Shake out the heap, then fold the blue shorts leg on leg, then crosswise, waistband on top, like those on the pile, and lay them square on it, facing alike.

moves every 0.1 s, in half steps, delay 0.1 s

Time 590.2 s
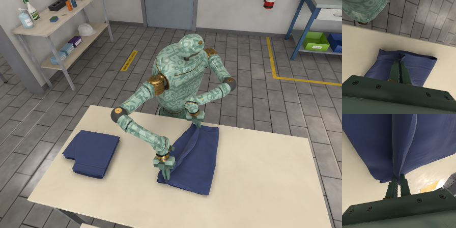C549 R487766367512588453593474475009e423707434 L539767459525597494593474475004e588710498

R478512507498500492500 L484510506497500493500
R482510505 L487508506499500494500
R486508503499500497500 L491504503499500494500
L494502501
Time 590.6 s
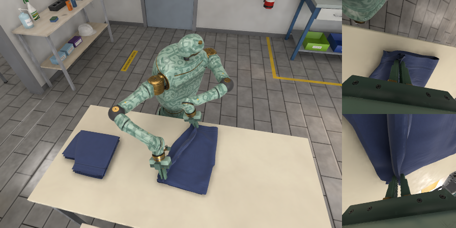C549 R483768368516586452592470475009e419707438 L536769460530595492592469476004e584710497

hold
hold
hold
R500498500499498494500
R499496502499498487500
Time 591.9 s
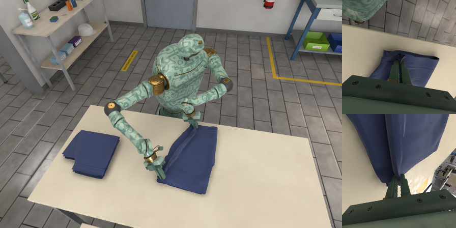C549 R482768368545575452578440480009e411708446 L535770460530595492592469476004e583710497

R497494501499496480500
R498496499498498484500
hold
R499498502
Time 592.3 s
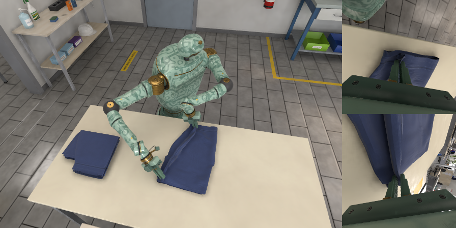C549 R482767368558567453568429482009e409708449 L535770460530595492592469476004e583710497

hold
hold
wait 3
R500498500500500500504 L499498502501500503510
R499496502501500503510 L498498503502500508512
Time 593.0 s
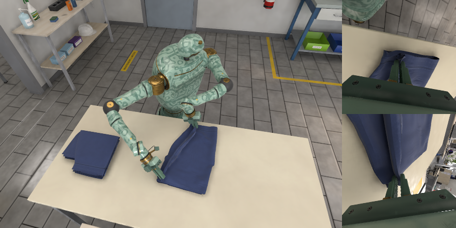C549 R482767368558566453567428482009e409708449 L535770460530595492592469476004e583710497

R496494502501500503507 L496498502503500514500
R493492503501500506507 L493498503505502518509e519524508
R486492503502500508500 L488496504506502521500
R478494504504500512500 L482496505506500523505
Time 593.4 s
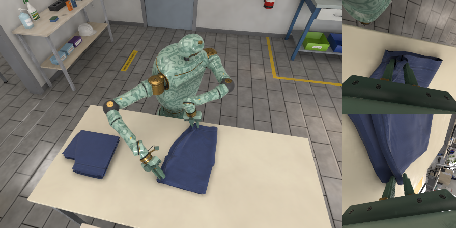C549 R481766368557568453569430482026e408708449 L534769460521597494594478475025e586713498

R468496508504500515500 L473498508508500524500
R462494511505500518505 L469496511508500524500
R457492515507498522500 L466494511506500523500
R458488516512498522506 L467490510506500521503
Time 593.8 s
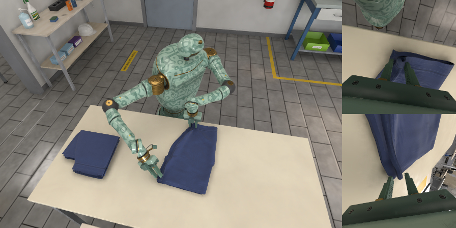C549 R475765370549575455576438480031e407707451 L529768461504600499596496474031e589718499

R471484514512498522500 L477488506503500517500
R484482513510498521509 L489486502502500511503
R494478513510498521500 L497484501
R498476513510498521509 L500482500
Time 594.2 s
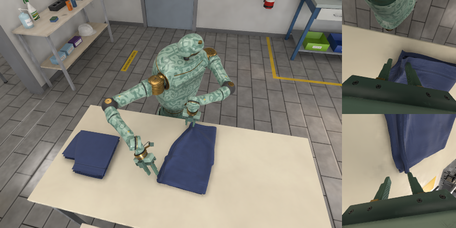C549 R468762373537585462585452477046e407706452 L525766462492600502596508474037e589720500

R502472516509498518500 L502480501
R503470517509500518508 L502478501500500500505e501492498
R506466516509500518500 L503476499
R511464517508498520509 L504476498500500500503
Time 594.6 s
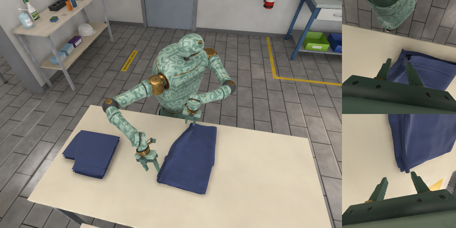C549 R468756376525592468591467475063e409705449 L525762462492600502596509474042e590717499

R515462517510498521500 L507474497
R519458518511500519509 L508472498
R526454519509500518500 L509470497
R530454520508500520506 L511468495500500500504
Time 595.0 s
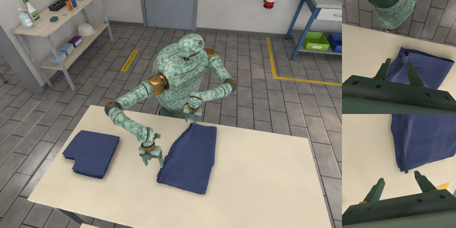C549 R471748379512596475595482474081e414705443 L526757462492600502596509474045e590714499

R534456518509498518500 L513470494
R535458516509498516503 L513474494
R528468512507500512500 L511480498
R521476509504500508500 L508484498
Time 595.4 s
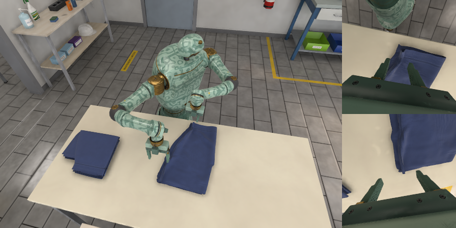C549 R478739383499598481597496474090e423704434 L529751460492600502596509474049e592709499

R510488507
R503496502 L500496500
hold
hold
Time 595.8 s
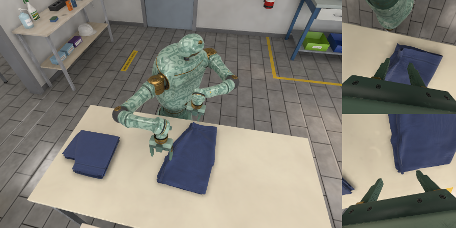C549 R481736384496598483597500474090e426703432 L530749460492600502596509474049e592707499

R501502503500506500500
R502504501500510500500
R504508501501516498500
R506510499501522498503e505496496
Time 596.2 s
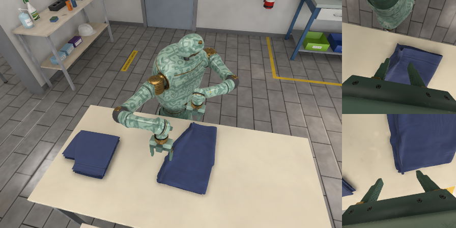C549 R481737384495599483596500471090e427703431 L530748460492600502596509474049e592707499

R508514498501526498500
R510514499501530496500
R510516499501532496500
R510516499502532497500
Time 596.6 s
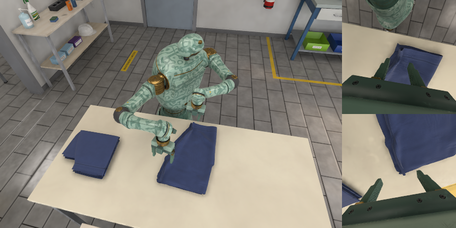C549 R483740383494599485589498453093e428703430 L530749460492600502596509474049e592707500

R510516499502530497500
R510516499501530496503
R510514499501532496500
R510516499502532497500
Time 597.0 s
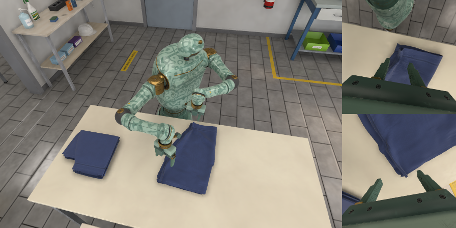C549 R485743383494599488575497434096e430705429 L530749460492600502596509474049e592707500

R510516499502530497500
R510516499501530496500
R510514499501532496500
R508516498502532497503
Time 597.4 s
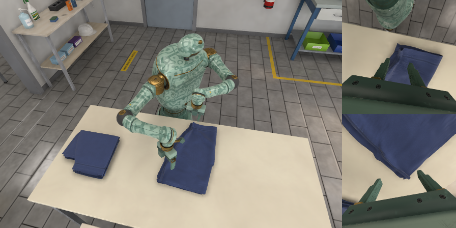C549 R487747382494599491558496419096e432706428 L530749460492600502596509474049e592707500

R508516498502532497500
R510516499501530496500
R510514499501530496500
R510514499502532497500
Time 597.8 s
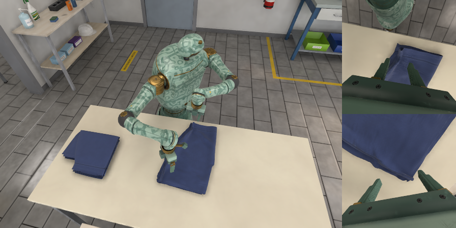C549 R489751382494600493537496407099e434708427 L530749460492600502596509474049e592707500

R510514499502532497500
R510516499502530497500
R510516499501530496503
R510516499501532496500
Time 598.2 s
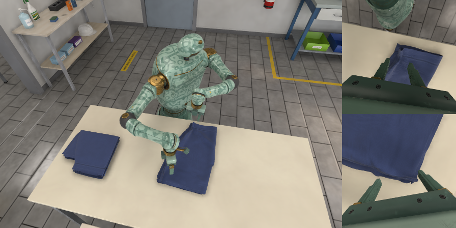C549 R492754382496600496515497401099e436710426 L530749460492600502596509474049e592707500

R510516499502532497500
R510516499502530497500
R511514498502530497500
R511514498501532498500
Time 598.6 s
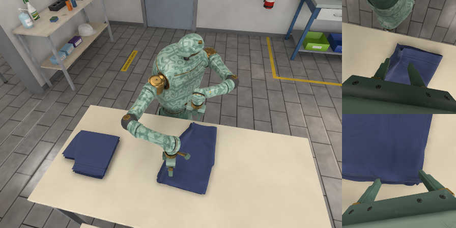C549 R494758381497600498491498400102e438712425 L530749460492600502596509474049e592707500

R510514499499528497500
R507512500499524497500
R507508500501518498500
R504506501501512498500
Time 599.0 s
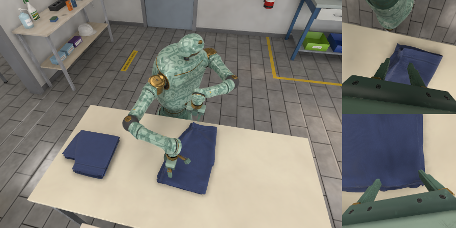C549 R496761381499600499471499404102e439714425 L530749460492600502596509474049e592707500

R502504501501506498500
hold
hold
hold
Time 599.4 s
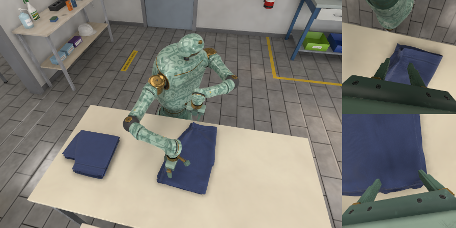C549 R496762381500600500465500406102e440715424 L530749460492600502596509474049e592707500

R500506500
R499514502
R499524502
R496528502498500499500
R491522503
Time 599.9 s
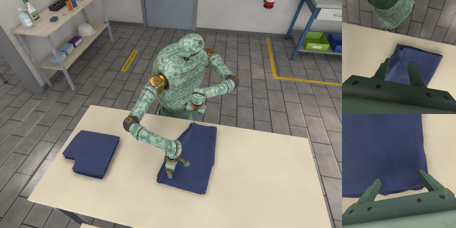C549 R496765381500600500465500406102e440716425 L530749460492600502596509474049e592707500

R483514508
R470506513
R460504517
R457504517
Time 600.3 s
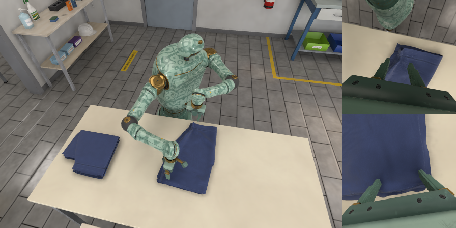C549 R493769382500600499465499406102e436716427 L530749460492600502596509474049e592707500

R461504515
R463504516
R463502516
R460500517
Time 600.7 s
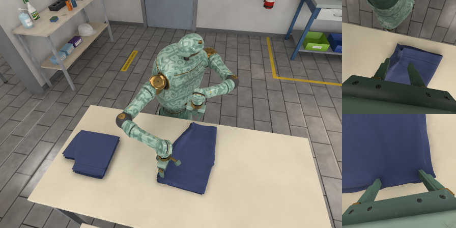C549 R484770385500600499465499406102e428714431 L530749460492600502596509474049e592707500

R461496515
R476490515500502500500
R491484513500504500500
R499478512500506500500
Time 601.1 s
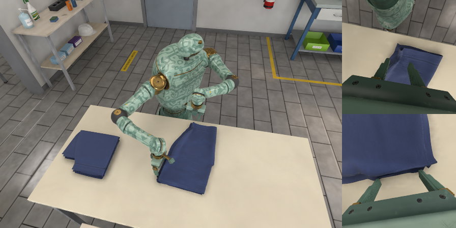C549 R477769388500600499465499406102e422711435 L530749460492600502596509474049e592707500

R501470513
R502462516500504500500
R501458517502504501500
R500456514502504501500
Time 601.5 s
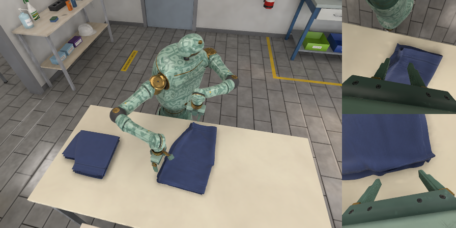C549 R477763391500600499462499408102e420709436 L530749460492600502596509474049e592707500

R500458514500504500500
R501466513500504500500
R502476508
R502486504
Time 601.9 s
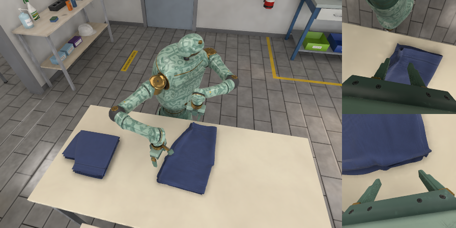C549 R477755394500600499459499409102e419707437 L530749460492600502596509474049e592707500

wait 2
R499500502
hold
R504500505 L504500501500504500500
R512498511500502500500 L509498501500510500503
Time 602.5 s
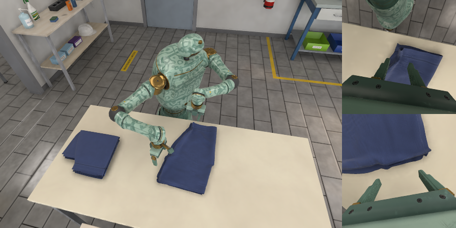C549 R477753394500600500459500409102e420707437 L530749460492600502596509474049e592707500

R521498516 L514498500500516500500
R527498520500502500500 L517498499498520499500
R532500524500504500500 L520496499498526499500e508514503
R536500529 L523496498498530499500
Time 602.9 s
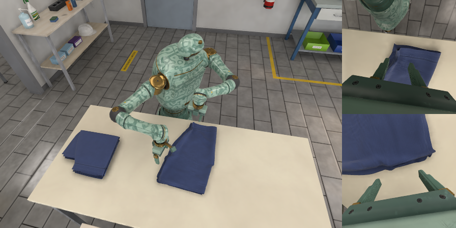C549 R481753397500600499458499409102e421708436 L533748460492600503593508464052e594708500

R536498529500504500500 L526496498499532497500
R537498527500504500500 L524496499498532496500
R536498526501504498500 L524496499497532498500
R534500528501504498500 L526498498498532499500
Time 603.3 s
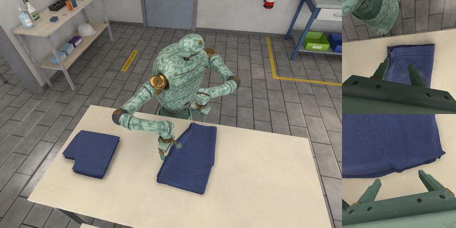C549 R489753403500600499455499411102e425710433 L538748459494600503582506443052e596710501

R533500527500504500500 L526498498499532497500
R534500525500504500500 L526496498498530496503e507512504
R532498524500504500500 L524496499497530498500e508512506
R531498523500504500500 L523498498498532499500e511504505
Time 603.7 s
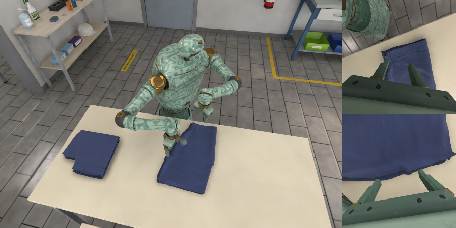C549 R496754408500600499452500412102e429712430 L543747458497600502567504425054e598712502

R531498523500504500500e520502487 L524498497499532497500
R529500522 L526498498499530497500
R529500522501504498500 L524496499498530499500e514500507
R529500522 L524498499498532499500e517494507
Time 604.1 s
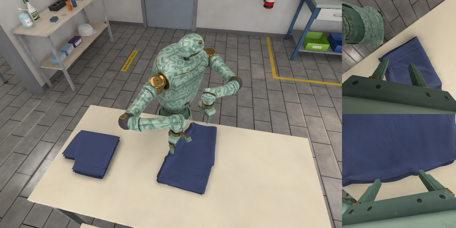C549 R503754413500600499450499414102e434713427 L549747458498600501548502412055e600713503

R528500519500504500500 L524498497498532499500e514492507
R527502518500504500500 L524496497498532499500
R526506519500504500500 L524496499498532499500
R524510518500504500500 L524498499500532500500e514496507
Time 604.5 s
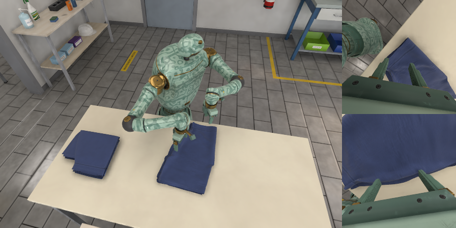C549 R509754417500600500447500415102e439715425 L554746457499600500526500403055e603713505

R525512517500506500500 L523500498500530500500e514494507
R525514517500506500500 L523498498500530500500e513496506
R522518517500504500500 L524498499500532500500e513496506
R521520516500504500500 L524498499500532500500
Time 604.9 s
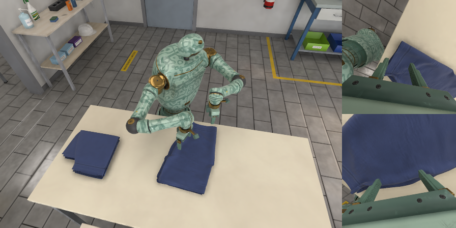C549 R514757420500600500444500417102e444718423 L559746457499600500503500400055e606713507

R518518512501504498500 L520498499500528500500
R515514510501504498500 L517498499500524500500e508494506
R512512508 L513498499500518500500e508490506
R508508506500502500500 L510498499500512500500
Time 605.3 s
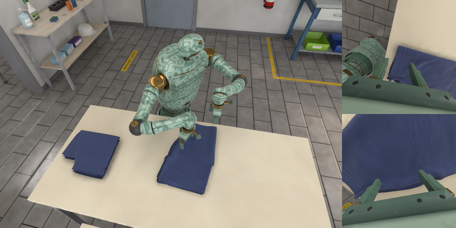C549 R518761423500600500441500419102e448721422 L563746456499600500481500402055e609712508

R505504503 L504500501500506500500
hold
R499498502
hold
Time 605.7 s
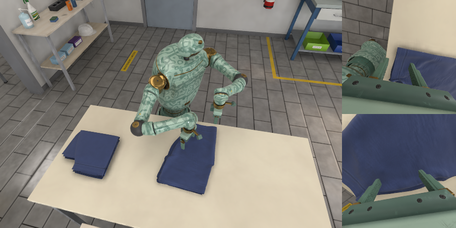C549 R520762424500600500441500420102e449722422 L565746456499600500475500403055e609712509

hold
hold
R499506502
R499514502
R499524502
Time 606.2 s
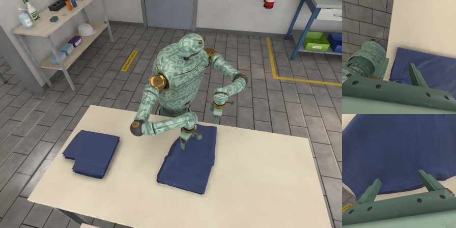C549 R520762424500600500441500420102e449722422 L565746456499600500476500403055e609712509

R496528502
R494524506498500499500
R488516511
R479508517
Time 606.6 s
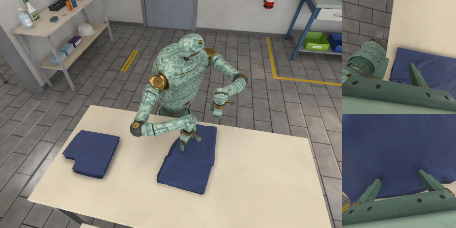C549 R519768424500600500441500420102e448724423 L565746456499600500476500403055e609712509

R470504523
R466502526
R466502526
R468504527
